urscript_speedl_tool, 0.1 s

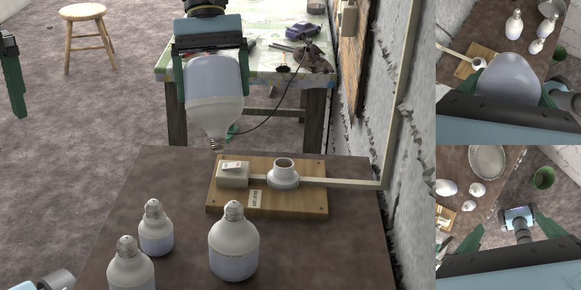R -275 267 493, 0 100 0, -79 0 -61, 110. L -13 380 797, 8 82 -57, -100 4 -9, 95. Camera 554, -1 52 85, 100 2 0

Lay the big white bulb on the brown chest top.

speedl(in_tool([0.000, 0.000, 0.000, 0.00, 0.00, 0.00]), a=5) # right
rq_move(0) # right
speedl(in_tool([-0.086, 0.113, 0.018, 0.04, 0.65, -0.10]), a=5) # left
rq_move(43) # left
